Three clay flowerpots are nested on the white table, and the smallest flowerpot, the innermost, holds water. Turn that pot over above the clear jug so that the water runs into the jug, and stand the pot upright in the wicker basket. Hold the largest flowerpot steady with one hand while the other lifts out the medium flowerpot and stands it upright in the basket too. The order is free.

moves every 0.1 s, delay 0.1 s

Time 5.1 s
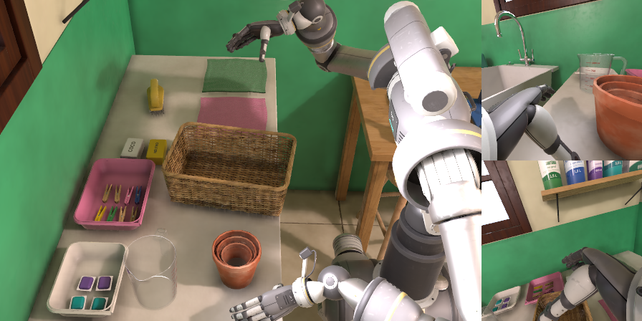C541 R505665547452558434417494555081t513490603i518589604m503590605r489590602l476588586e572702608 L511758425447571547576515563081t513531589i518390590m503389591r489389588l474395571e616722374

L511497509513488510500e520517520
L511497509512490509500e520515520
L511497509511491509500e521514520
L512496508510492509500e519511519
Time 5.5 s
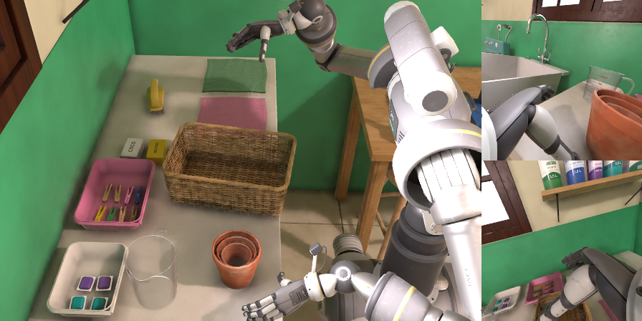C541 R505665547452558434417494555081t513490603i518589604m503590605r489590602l476588586e572702608 L514756429430553548561511578081t513531589i518390590m503389591r489389588l474395571e625730382

L512495507510493508500e518509518
L511495507509494507500e517508517
L511495507507495506500e515506516
L510495506506495506500e514505516
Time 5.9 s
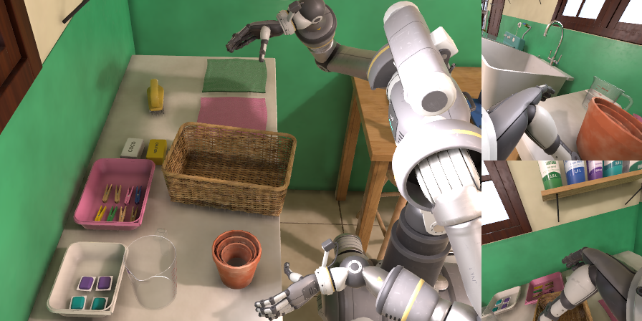C541 R505665547452558434417494555081t513490603i518589604m503590605r489590602l476588586e572702608 L519753433419536546551506586081t513531589i518390590m503389591r489389588l474395571e633734391

L509496505506496506500e512503512
L508496504505497505500
L506497503504497503500
L505497502503498503500
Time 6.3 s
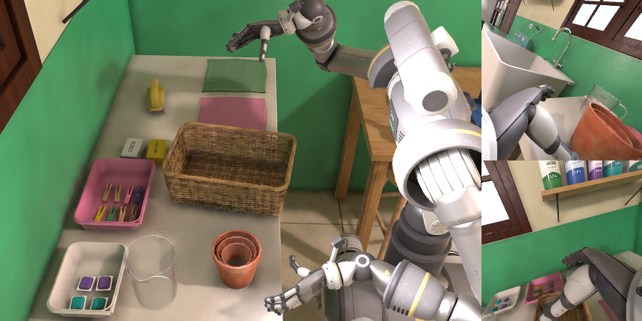C541 R505665547452558434417494555081t513490603i518589604m503590605r489590602l476588586e572702608 L523751435414525543545502589081t513531589i518390590m503389591r489389588l474395571e638736396

L504498502502499502500
L502499501501499501500
Le499500499
hold
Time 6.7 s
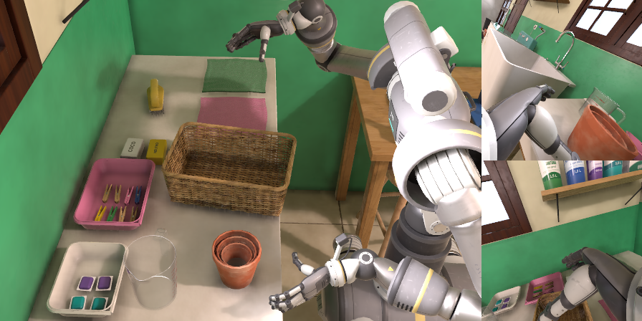C541 R505665547452558434417494555081t513490603i518589604m503590605r489590602l476588586e572702608 L525749436412521542543500590081t513531589i518390590m503389591r489389588l474395571e641737399

hold
R499503495501497500500 L495500506t500498502i500502502m500502502r500502502l501502503e499508512
R498508488503494499500t500502501i500498501m500498500r500498500l500499501 L489502512t500495504i500505504m500505504r500505504l502505505e496516523
R496516477506488498500t500504501m500499500 L480508515m500505504r500505504
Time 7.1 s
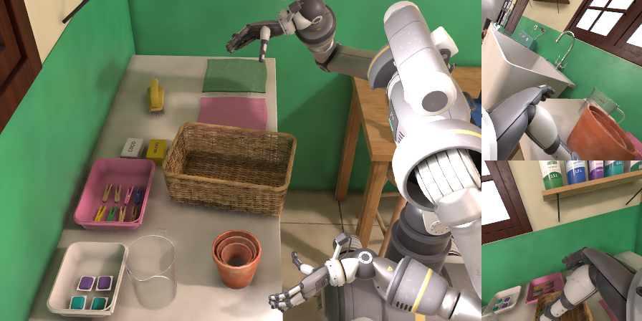C541 R505665546453558434416494554081t513490603i518589604m503590605r489590602l476588586e572702607 L524749437412521542543500590081t513531589i518390590m503390591r489389588l475396571e640738401

R494522466509482499500t500512503i500494502m500497501r500497500l500498501 L472513517t500497503i500504504m500505504r500505504l501504504
R494526458511479500500t500501500i500498500m500498500 L469514516t500498502i500504503m500505504r500505504
R495528454512477500500t500507501i500497501r500497500l500498501 L470512515i500504503e470516516
R496527452512475501500t500516501i500493501m500496500l500498501e478511477 L472509513t500498501e471513512
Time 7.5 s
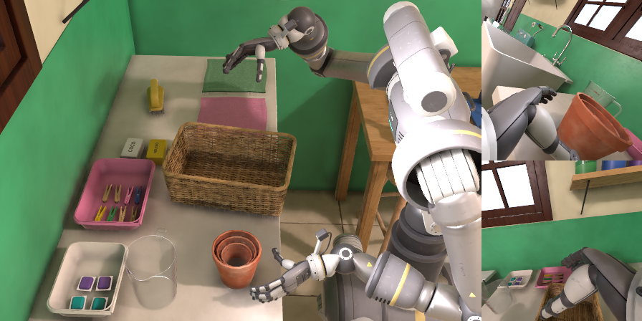C541 R504675532471568432405490531076t513497605i518585606m503587606r490587602l476586587e566705603 L513754444412521542543500590081t513527594i518396595m503396596r489396593l476401577e631747411

R497527451511475503500t500500499i500501500m500499500r500498500l500501500e478512475 L474505511t500497502e474511511
R498529451511475504500t500496499i500500499m500496500r500497500l500500501e479511475 L480503509t500495503i500503501m500502501e480508509
R499528451511476505500t500499500m500498500r500496500l500498501e480509474 L487501507t500501500i500500501m500501501r500502501e487504506
R501528451511476506500t500497499i500503499m500499500r500499500l500501500e481509472 L494500503t500499501i500503503m500504503r500505503l500503503e493502503
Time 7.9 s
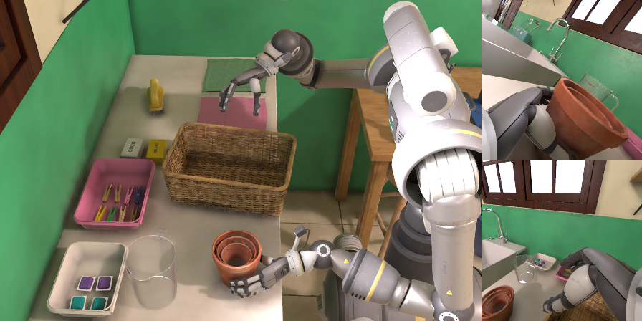C541 R503688511493579439402484491070t513501605i518583606m503584606r490584602l476586587e557710593 L502757449412521542543500590081t513523596i517399597m503398598r489398595l476402577e620752416

R502530452511476507500t500501500i500502499m500497500r500497500l501500500 Lt500497502m500505503
R502532453510476508500t500499499i500503498m500496500r500497500l500499501 Lt500500499i500507504m500505503r500505503l500504504
R503532454510477509500t500502500i500499499m500496500r500495500l500495502 Li500503501m500505503r500504503l500505504
R504533455510477510500i500497499m500496500r500497500l500496502 Lm500504503r500504503
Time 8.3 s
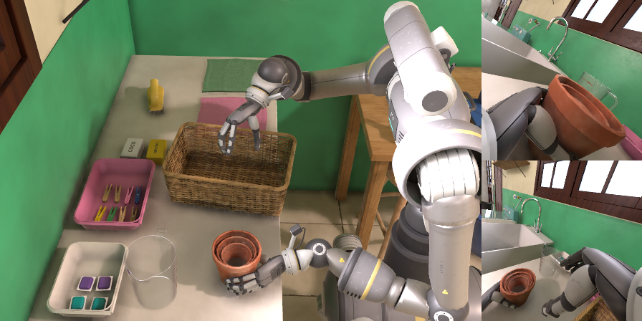C541 R504701490505588453414480453068t513500605i517580607m503581605r490580602l477583588e549714580 L500757450412521542543500590081t513522597i517401599m503403601r489403598l476404580e618752417

R505535456509477510500t500508501i500503500m500498500r500499500 Lm500505503r500505503l500504503
R507537458508478510500t501521499i500497500m500495499 L499500500m500505502r500506502l500505503
R507538461508479511500t500501500i500506499m500498500r500497500l500497501e495511472 L499500500i500499500m500506502r500506501l500506504
R507537466508482510500t500496499i500501499m500497500e495508475 Lm500505501r500505501
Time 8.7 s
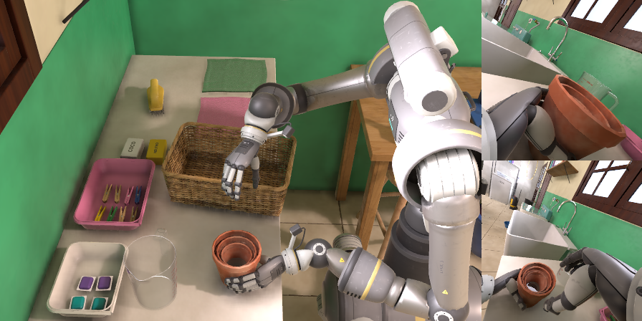C541 R506717470505595468440477423058t513508605i517580607m503577605r490578602l477579590e543716568 L500757450412521542543500590081t511523595i517403599m503409605r490409601l476410584e618752417

R506535472507486506500i500498498e491495484 Lt502501500m500504500r500505500
R502530481507491501500t500499500i500495500m500499500e488485490 Lm500504500r500506500l500502501
R499524490507496498500t500512500i500499501m500497500e488484492 Lt501492504i500506502m500501500r500499500l501500500
R499516495506499497500t500499500i500498500m499500500l500499500 Lt501479509i500513505m500505501l500499500
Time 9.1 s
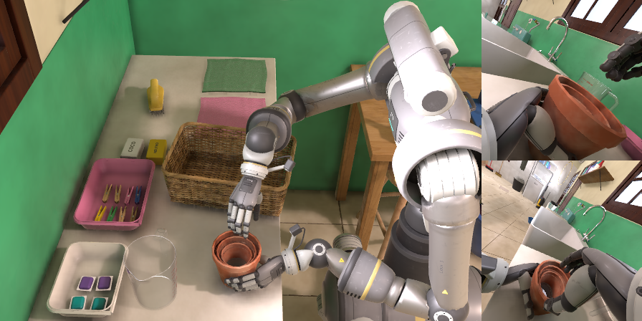C541 R508733458502598481460483410058t513505605i517577606m503574605r490575602l477577591e540715559 L500757450412521542543500590081t511525595i517401599m503413605r490415602l476414587e618752417

R499509498503500497500i500497499m500501500 Lt502467510i500520506m500510501
Lt502469508i500519505m500513501r500502501
R500501500m500501500l500499501 Lt502470505i500520505m500516500r500506501l500501500
L499500500i500520505m500517500
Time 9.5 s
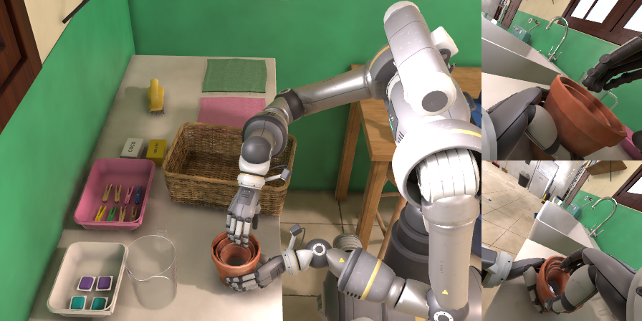C541 R508737457506599486461489409057t513505605i517574605m503574605r490575602l477575591e538713557 L500757450412521542543500590081t511514601i517407601m503413606r490413602l477415587e618752417

Lt501472504i500520505
R500502500l500501500 Lt499473503i500521505m500518500r500505501
R499511501501500500500
R498521502e502501504
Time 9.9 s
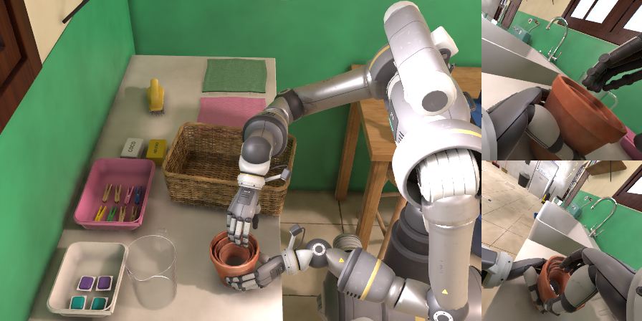C541 R508738457506599486461489409058t513504605i517574605m503575605r490575602l477575592e538713557 L500757450412521542543500590081t513513602i517407601m503413605r489415603l478418589e618752417

R499528503e500496508 Lt497474503
R500531503e499493508
R501527503e498494506
R501521502e498494505 Lt497474503m501519500r501505501
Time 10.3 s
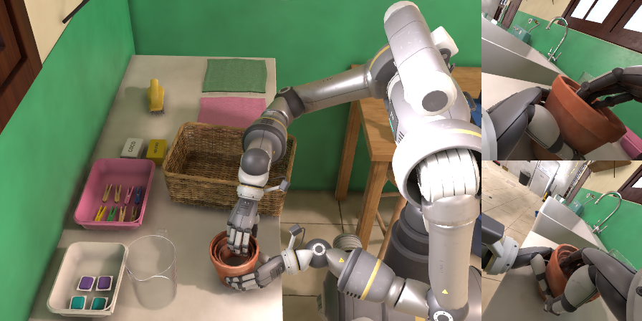C541 R507749458506599487461490409058t513504605i517574605m503575605r490575602l477576591e538712560 L500757450412521542543500590081t512514602i517407601m503413606r489415603l478418589e618752417

R501516503e499495504
R501511504i501500500e499496504 Lt497475503
R503508506500500500500e500496506
R504505508e500495508 L499499500
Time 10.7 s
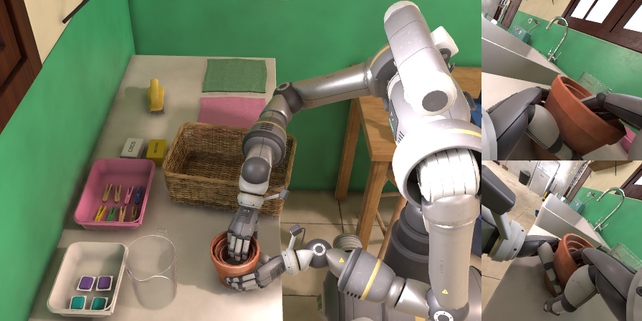C541 R508756459505599486461489409058t513504605i517575605m503575605r490575602l477577591e537710561 L500757450412521542543500590081t510514602i517407601m504412606r490414603l477418589e618752417

R505505509i502497501 Lt499477503
R505505509i502495501l499496501
Ri502493501l498495502
Ri503490501l498493503 Lt502477504m499520500r499506501
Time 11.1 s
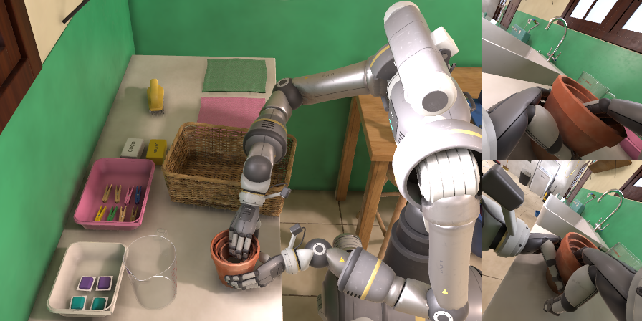C541 R508756461504599486461488408061t513504605i516581605m503575605r490575602l478581589e537708564 L500757451412521542543501590081t508514601i519407601m505412606r490414603l477417588e618752417

Ri503489501
Ri503488501l497493503 Lt503477504i498520505
R503505505i503487501
R503503506i503486501l497492503 Lt504476504m499519500
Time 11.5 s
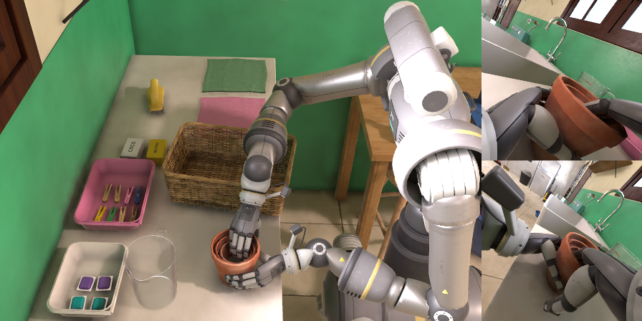C541 R509756461504599486462489408061t513504605i516580605m503575605r490575602l478579590e537708564 L500757451412521542544501590081t509515601i519408601m504413606r490415603l477417588e618752417

R503500506i504485501
R503498506i504485501
R503496506i504484500l497492502
R504494506i504483500
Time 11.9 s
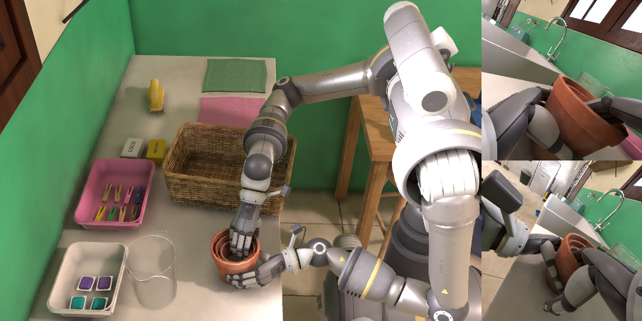C541 R509755462505599487461490408060t513504605i516579605m503575605r490575602l478577591e537707564 L500757451412521543544501590081t511516601i518408602m504414606r490416603l477417588e618753417

R504493506i504482500
R504493506i504481500l497494502 Lt502465504m500512500r500503500
R503494505i503480500l496494502
R503494505i503479500
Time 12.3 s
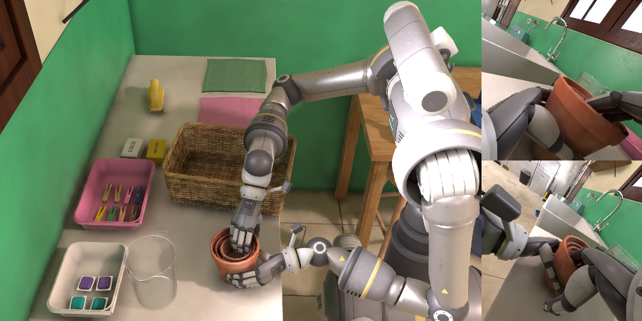C541 R509752463505599487461490409061t513504605i517580605m503575605r490575602l478574592e537706566 L501757451412521543544501590081t512516601i518409602m504414606r490416603l477416588e618753417

R504492505i503478499l496496501
R504491506i503477499l496497501 Lr500505501
R504491506i503476499
R504492506i503475498
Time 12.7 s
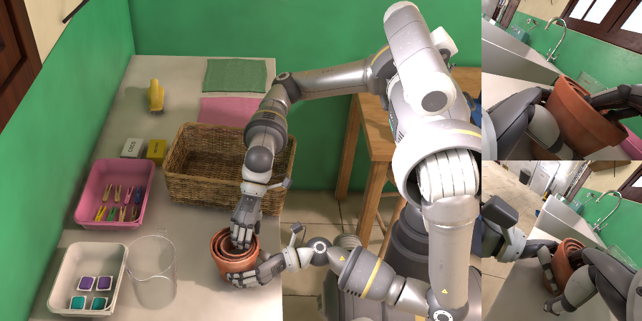C541 R509750464505599487461490409061t513504605i517580605m503575605r490575602l477574592e536705566 L501757452412521543544501590081t512516601i519409602m504414606r490416602l477416588e618753418

R504493505i502475498l496497500
R504492505i502474498
R504492505l495498500
R504494506i502474497l495498500
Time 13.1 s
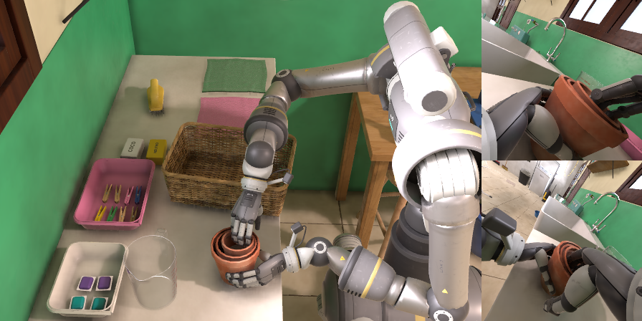C541 R510746464505599487461490409059t513504605i518577605m503575605r490575602l477573592e536703568 L501757452412521542544502590081t510516601i519409602m504413606r490415603l477416588e619753418

R503494506l496499500
R503494506i501474497
R503495506
R503495506i500475497
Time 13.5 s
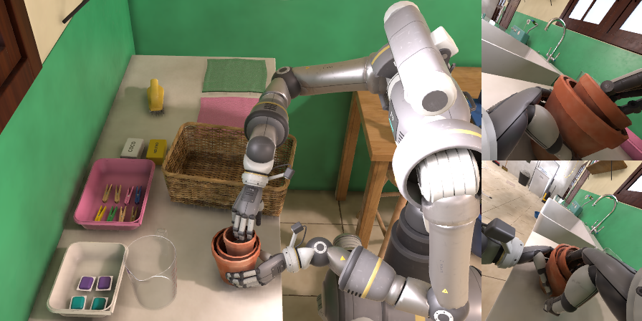C541 R510743465505599486461489409059t513504605i519575605m503575605r490575602l478572593e536702569 L501757452412521543544502590081t509516601i519409602m505413606r490415603l477416588e619753418

R503495506l496501499
R503497505i499474497
Rl496502499 L496501494502499499500
Rl495503499
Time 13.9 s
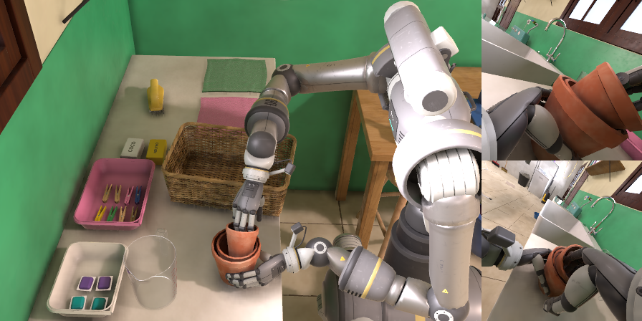C541 R510740466505599485460488409058t513504605i520574605m503575605r490575602l478572593e536700570 L501757451412521542544502590081t509516601i519409602m505413606r490415603l477416588e619753418

Rl495504498 L497500494
Ri499477497l495504498
Rl495504498
Rl496504498
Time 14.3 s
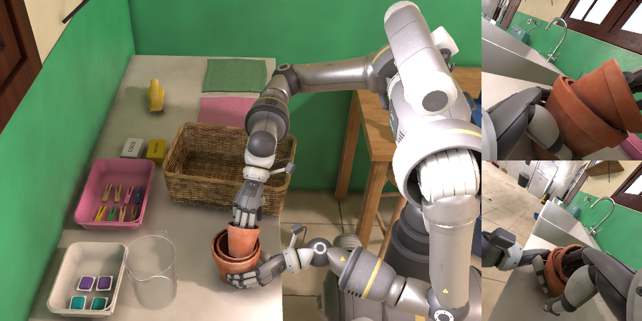C541 R511740466505599485461488409057t513504605i519573605m503575605r490575602l478573592e536700570 L501757451412520542543501590081t510516601i519409602m504413606r490415603l477416588e619753418

Ri499478497l496505498
Rl496505498
Rl497505497 Lt503466504r500504501
Rl497505497
